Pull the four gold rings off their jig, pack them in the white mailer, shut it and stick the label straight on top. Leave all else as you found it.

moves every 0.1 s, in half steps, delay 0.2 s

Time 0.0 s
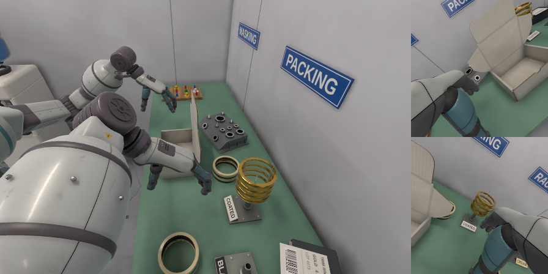C538 R483604328500600500600500502119t521486652i530630654m506630655e453564213 L445616448500600500400500498119t521513652i530370654m506370654e327626461

hold
R500496500 L500496500
R500490500e501516504 L500490500e500492500
R500480500e503524506 L500480500e500484500
R500472500e501514508 L500470500e500474500
R498464500e499502508 L500464500e500466500
R498454500e497494510 L500456500e500458500
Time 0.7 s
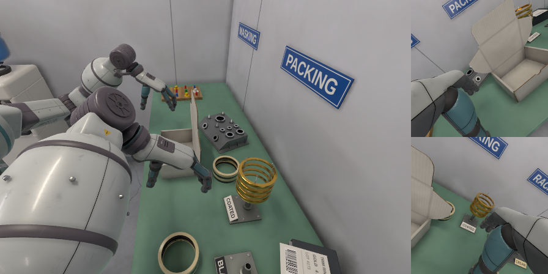C538 R483601328500600500600500502119t521486652i530630654m506630655e453567214 L445612448500600500400500498119t521513652i530370654m506370654e328624461

R500448500e497488510 L498448500e500454502
R500446500500500498500e496484512 L500444500500500498500e501450504
R500452502e497482510 L500452500e502456502
R500458500e497480508 L500458500e502460502
R502464500e495478505 L500464500e500464500
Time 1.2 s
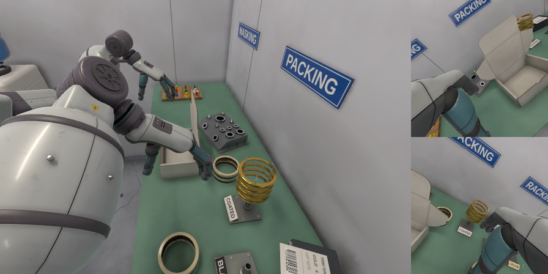C538 R483587328501600500600499502119t521486652i530630654m506630655e453565217 L445599448501600500400501498119t521513652i530370654m506370654e328613462

R500464500e495478505 L500464500e500462500
R500460500e495474505 L500462500e500462500
R500462500e495476505 L500460500e502462500
R500458500e495474507 L500458500e502460500
R500458500e495472505 L500458500e502460500
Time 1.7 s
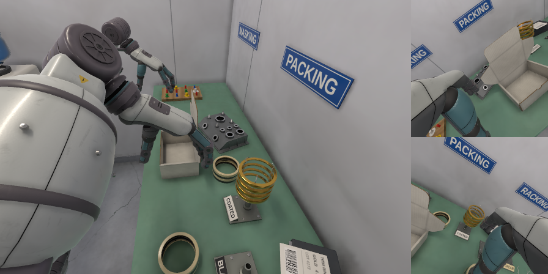C538 R483577328501600500600499502119t521486652i530630654m506630655e451559218 L445589448501600500400501498119t521513652i530370654m506370654e328602462

R500458500e495470505 L500458500e502460500
R498460500e493472505 L500460500e500462500
R500454500e493470507 L500456500e500458500
R500456500e493468505 L500456500e500458500
R500460500e491468505 L500458500e500460500
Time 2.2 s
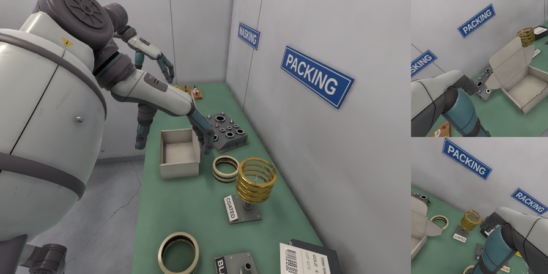C538 R483565328501600500600499502119t521486652i530630654m506630655e450551219 L445578448501600500400501498119t521513652i530370654m506370654e329592463

R500458500e491468505 L500458500e498460500
R500458500500500498500e489466505 L500458500e496460497
R498456500e487464504 L500456500500500498500e496456497
R498452500e487464506 L500452500e496454499
R500454500e487464506 L498454500e498454500
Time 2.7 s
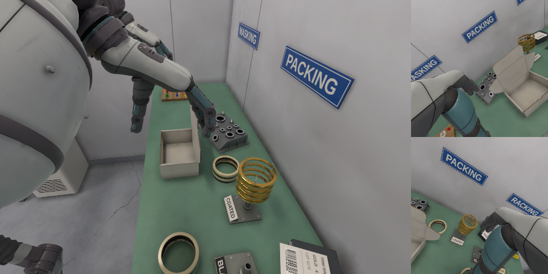C538 R483554328502600500600498502119t521486652i530630654m506630655e448543221 L445566448501600500400501498119t521513652i530370654m506370654e329581462

R500462500e485468504 L498460500e496458497
R500460500e483468506 L500462500e496456497
R500460500e481468505 L500460500e496454497
R500462500e479470507 L500462500e496454499
R500468500e477476509 L500466500e494456497
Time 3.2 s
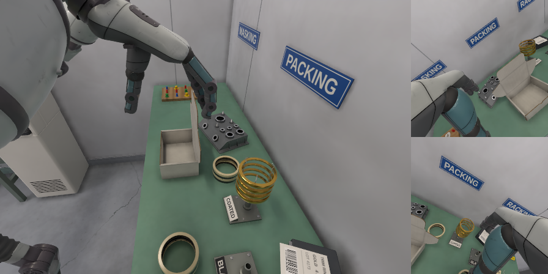C538 R483542328502600500600498502119t521486652i530630654m506630655e444534222 L445554448502600500400502498119t521513652i530370654m506370654e328569462

R500478500e473478506 L500474500500500502500e492460497
R502490500500500502500e473490506 L500486500e493468495
R502502500e482510510 L502500500500500502500
R502510500500500502500e495520509 L502508500
hold
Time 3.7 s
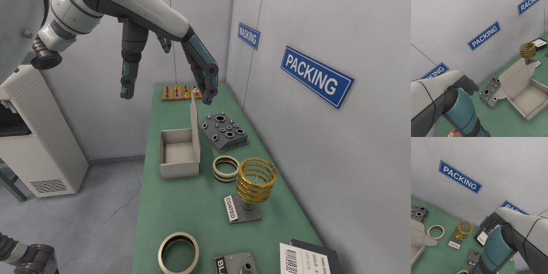C538 R483536328500600500600500502119t521486652i530630654m506630655e437527224 L444548447500600499400500498119t521513652i530370654m506370654e326557461

hold
hold
hold
B500501500
B499506499
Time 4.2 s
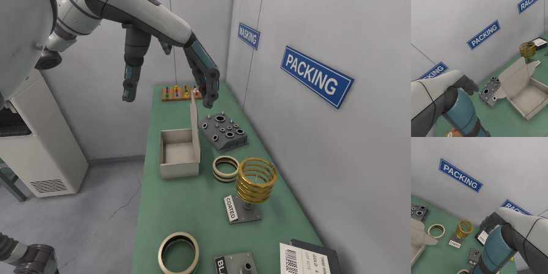C538 R483537328500600500600500502119t521486652i530630654m506630655e437530225 L445549447500600499400500498119t521513652i530370654m506370654e326557461

B498513497
B497520496
L499500508500500500500 B496526495
B495530495
B495533494
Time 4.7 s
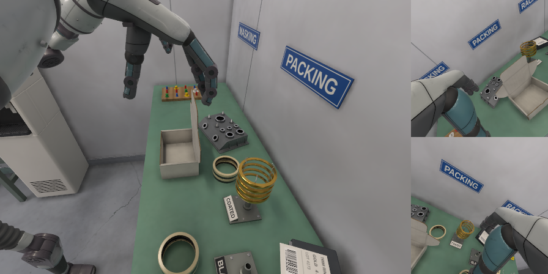C538 R483537332500600500600500501119t521486652i530630654m506630655e435530229 L445549452500600500400500499119t521513652i530370654m506370654e326557466

B495534494
B495534493
B495532494
B496528495
B496523496
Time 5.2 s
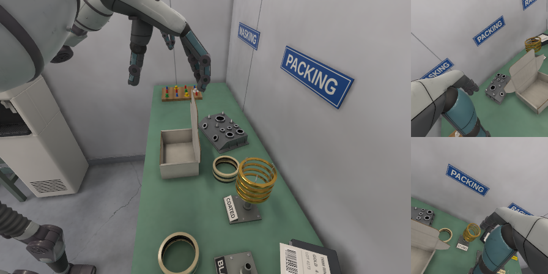C538 R480537347500600500600500498119t521486652i530630654m506630655e431530243 L446549467500600500400500501119t521513652i530370654m506370654e327557483

B497516497
B498509498
hold
hold
hold
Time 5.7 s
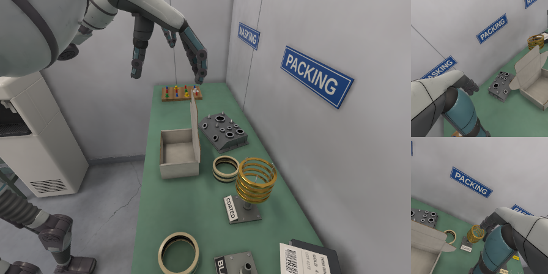C538 R479537355500600500600500497119t521486652i530630654m506630655e428530253 L446549475500600499400500502119t521513652i530370654m506370654e327557494

hold
hold
hold
R500500500 L500500500
L503500494
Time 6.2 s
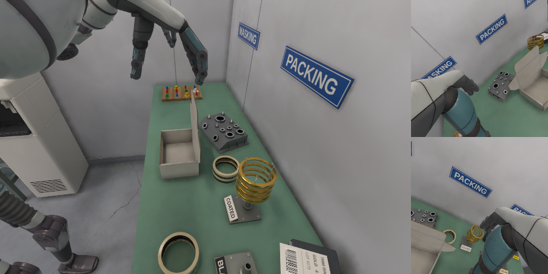C538 R479537354500600500600500497119t521486652i530630654m506630655e428530252 L446549475500600500400500502119t521513652i530370654m506370654e328557493

L505498491500502500500
L508498487500504500500
L510500483500506498500
L511500479498506498500e512502498
L514498474498508500500e519502497
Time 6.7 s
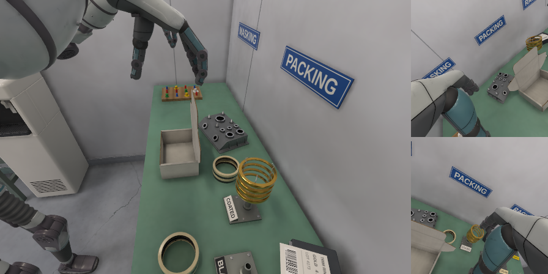C538 R479537353500600500600500497119t521486652i530630654m506630655e428530252 L447548472500600500400500504119t521513652i530370654m506370654e328556494

L517498468500510500500
L519496464500510498500
L520498460498512498500
L522496459498512498500
L522494455498514498500e527496498
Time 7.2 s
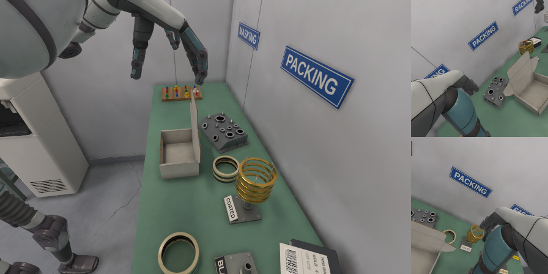C538 R479537354500600500600500497119t521486652i530630654m506630655e428530252 L451548464501600499401501512119t521513652i530370654m506370654e332555494

L521494450498514498500
L521496448499514496500
L522494446499516496500e527490498
L520494442498516498500e528484500
L518494442500516498500e528480500
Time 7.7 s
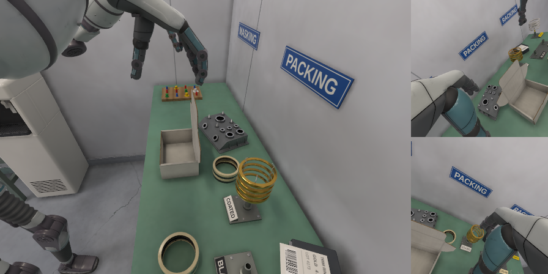C538 R479537354500600500600500497119t521486652i530630654m506630655e428530252 L457547451503600499403503525119t521513652i530370654m506370654e339553493

L518494440498518498500e529482498
L516494442498518498500e529480498
L514496441500518498500e526480500
L512496441500516498500e526478500
L512494443498516498500e524474499
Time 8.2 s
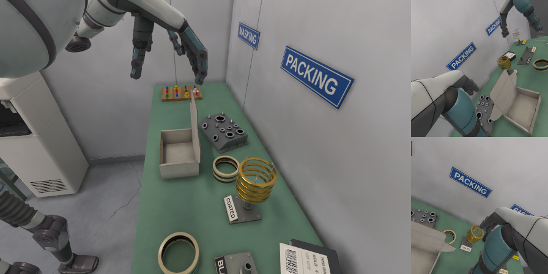C538 R479537354500600500600500497119t521486652i530630654m506630655e428530252 L462545436504600498409504540119t521513652i530370654m506370654e347548493

L510494445498516498500e522474501
L506496446500516498500e522472501
L505498448500516500500e522472501
L505496452500516500500e520468501
L502498454500516500500e516468502
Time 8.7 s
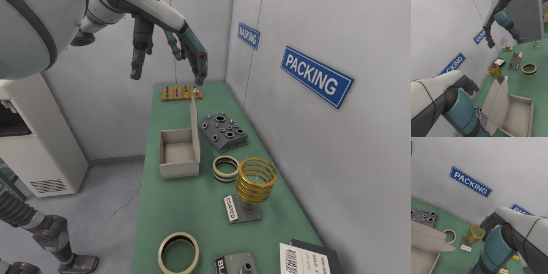C538 R479537354500600500600500497119t521486652i530630654m506630655e428530252 L464544420505600499416505554119t521513652i530370654m506370654e355541493

L500500456500514500500e514468502
L498500459500512500500e512470502
L497500463500512500500e512470502
L497502467500512500500e510470503
L496504471500510500500e508470503
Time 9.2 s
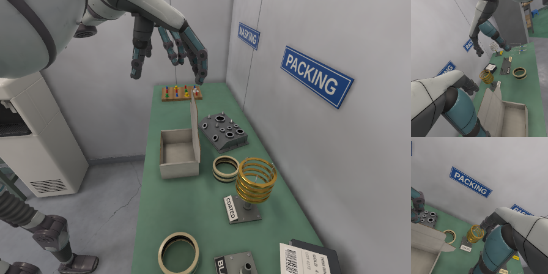C538 R479537354500600500600500497119t521486652i530630654m506630655e428530252 L464544409504600499423504564119t521513652i530370654m506370654e360533493

L496502473500510502500e506468503
L493502477500510502500e506470501
L493502479500508502500e504472503
L493506481500506502500e502474502
L494504483500506502500e502474502
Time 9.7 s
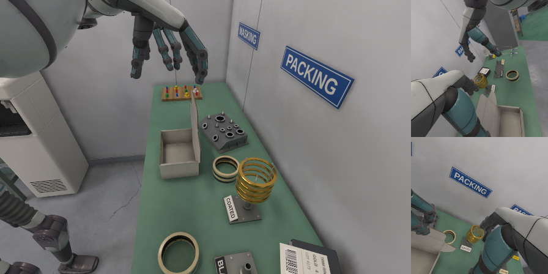C538 R479537354500600500600500497119t521486652i530630654m506630655e428530252 L463545401503600500430502571119t521513652i530370654m506370654e362525493

L496502487500506500500e500476502
L493508489500506502500e500480502
L493504491e498478502
L495502493500504502500e500480502
L495504495e498482502
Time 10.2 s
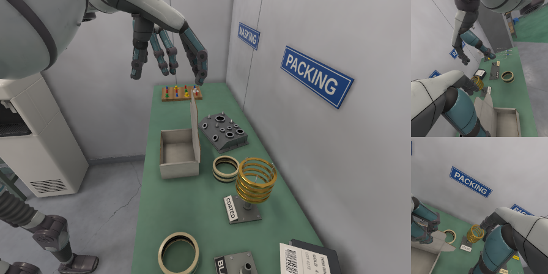C538 R479537354500600500600500497119t521486652i530630654m506630655e428530252 L461546397502600500434501575119t521513652i530370654m506370654e363518493

L497506495500502502500e498486502
L497500495500502500500e498486502
L496504497e500488500
L496504497500502500500e498490502
Le498490500
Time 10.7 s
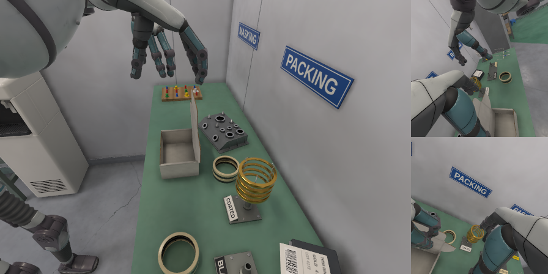C538 R479537354500600500600500497119t521486652i530630654m506630655e428530252 L459547396501600500436500577119t521513652i530370654m506370654e363514494

L498502498500502502500
hold
L498502500
hold
hold
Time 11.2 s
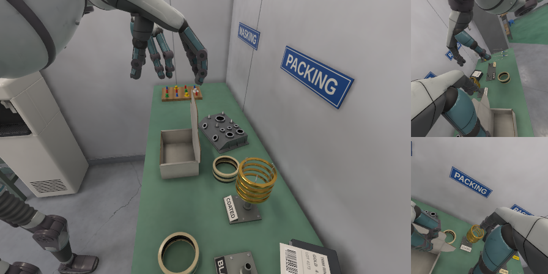C538 R479537354500600500600500497119t521486652i530630654m506630655e428530252 L459548396500600500437500577119t521513652i530370654m506370654e363512494

hold
hold
R502528460514506498500t500503501i500497501m500497500e483512433 L521512479
R503558420531514494500t500506501i500494501m500493500e457546377 L542526457e552506475
R507574394539516495500t500509501i500491501m500490500e435582360 L552534443e565508469
R507572392541516494500t500510500i500490500m500490500e421592372 L555526441
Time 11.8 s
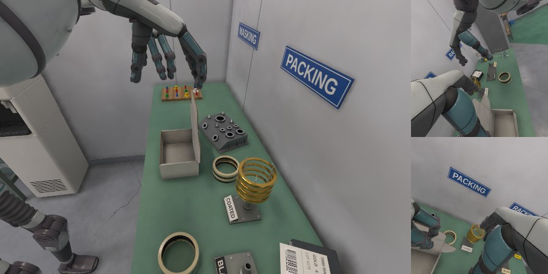C538 R479540350502600506600499494119t521488652i530628654m506629654e427530248 L461549394500600500437500577119t521514652i530370654m506370654e364512493

R504572398539516493500t500510500i500490500m500490500e408590378 L552528447
R501572407539516495500t500511500i500490500m500489500e397584385 L549530454500502498500
R502570411537516495500t500511500i500490500m500489500 L551528457
R508576412537516493500t500511500i500490500m500489500 L555530455
R517580420539516493500t500511500i500489500m500489500 L557530451
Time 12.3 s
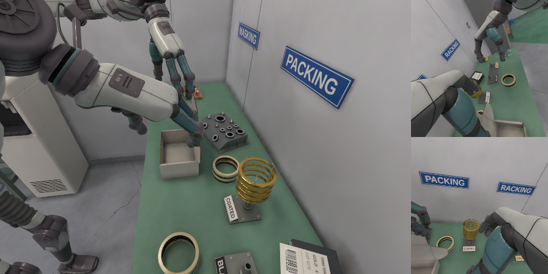C538 R481559324511591540598498479087t522504653i530611655m506612654e405552214 L475557379500600500437500578119t521514652i530370654m506370654e381515483

R526580427539516493500t500511500i500489500m500489500e401558442 L559528454
R537580440539516493500t500510500i500489500m500489500e414554462 L558528458
R545584454537518493500t500509500i500489500m500489500e428558484 L556528463
R555584467537518493500t500509500i500494500m500494500 L557526466500502498500
R564588477539516493500t500508500i500494500m500495500e453582534 L559526466
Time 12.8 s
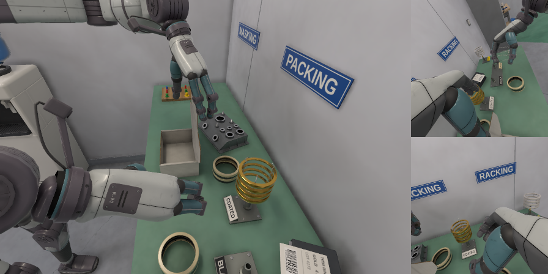C538 R487578306523571566594502465053t522521653i530594655m506594655e378569196 L490565367499600500437500578119t521514652i530370654m506370654e396519472

R571590484539516493500t500501500m500498500e462592553 L562528464e545508450
R574592488539518493500t501509498i500489498m500494499e474588567 L562528464e543508450
R575588496537520493500t500501500i500499500m500498500e483582578 L562524464e542510445
R572586504537518493500t500504499i500498499e489580591 L562526464e540512443
R564580519531514494500t499498501i500504501e501572597 L561526466e541512439
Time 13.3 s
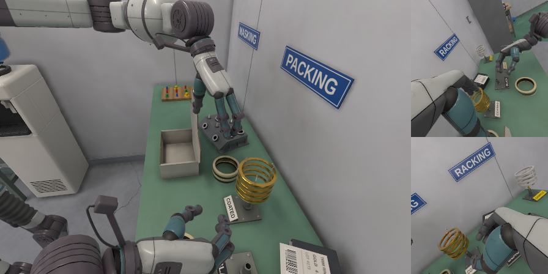C538 R506600301537543582588511454033t522531652i530582654m506586654e367588204 L506572358500600500438500579119t521514652i530370654m506370654e408522458

R558576534521512497500e511558596 L561528466500502500500e539514439
R552564548510508497500e524540590 L562526464e537514435
R547556557i500501500e531526585 L564526464e536512432
R543552567e534520586 L564526464e534512428
R540552574e534518590 L562528464e533512424
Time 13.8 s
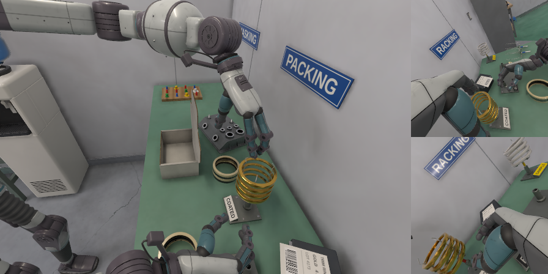C538 R522618308546525585585517449036t521530653i530586655m506586654e369602225 L523579348499600500439499579119t521514652i530370654m506370654e419525441

R540550576e536514592 L562528464e531512420
R536544572e532508585 L559522466e527510421
R522528547 L537514479e517506450
Le504502484
R500498502 L500496502501500496500
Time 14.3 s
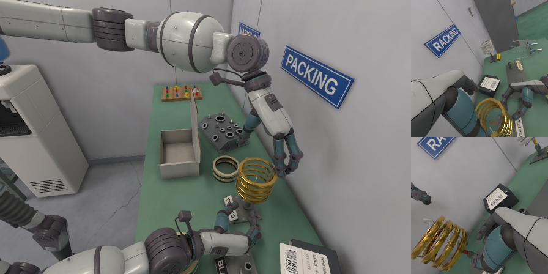C538 R532631325546524585584517449036t521530653i530586655m506586654e379605246 L539586338499600500439499579119t521514652i530370654m506370654e428528419

hold
L498502500
hold
R504500501 L504502499
R504502499 L502502498
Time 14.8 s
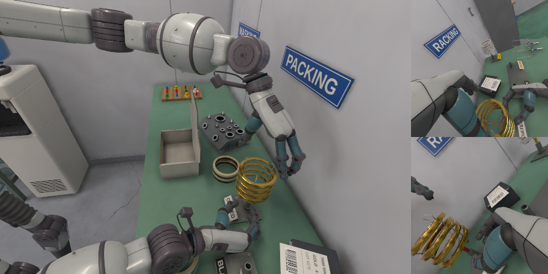C538 R532631326547525585584517449036t521530653i530586655m506586654e380605249 L539586338500600500439500579119t521514652i530370654m506370654e428529417

L500502498
hold
hold
L500500500
R503500506 L500508500
R511498522 L498526500
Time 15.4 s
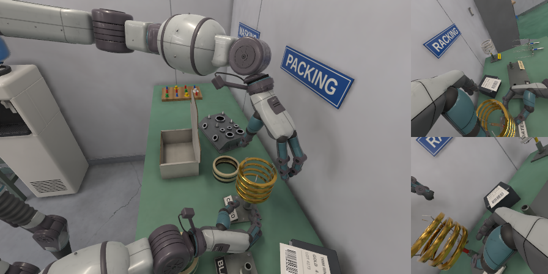C538 R533631326547525585584517449036t521530653i530586655m506586654e380605249 L540586338500600500439500579119t521514652i530370654m506370654e428529417

R519498537 L496544499500502502500
R523498540 L496550501
R521498537 L498544502
R516496529 L498538500
R509500521 L498530498
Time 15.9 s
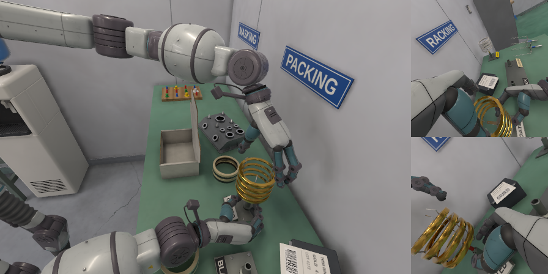C538 R536631332546525585584517449036t521530653i530586655m506586654e383604255 L539594338499600500440500580119t521514652i530370654m506370654e428533416

R505500511 L500516500
L500504500e500496502
Le501494504
Rt500503500i500497500m500498500 Lt500498501i500502501m500502500
Rt500506500i500494500m500495500 Lt500495501i500506501m500506500
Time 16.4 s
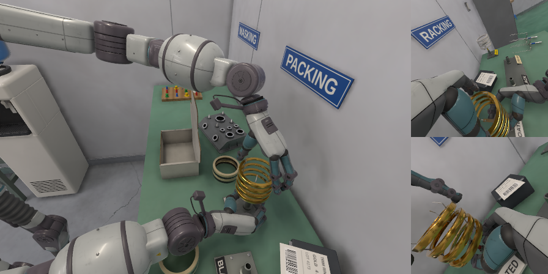C538 R539631337547525585584517449036t521530653i530586655m506586654e386604261 L539600338499600500440500580119t521514652i530370654m506370654e428536415

Lt500492501i500508501m500509500
Rt500505500i500494500m500495500 Lt500490501i500509500m500511500
Rt500504500i500494500m500495500 Lt500489500i500510500m500511500
Rt500504500i500494500m500495500 Lt500498500i500500501m500499500
Rt500505500i500494500m500500499 Lt500489502i500504501m500500501
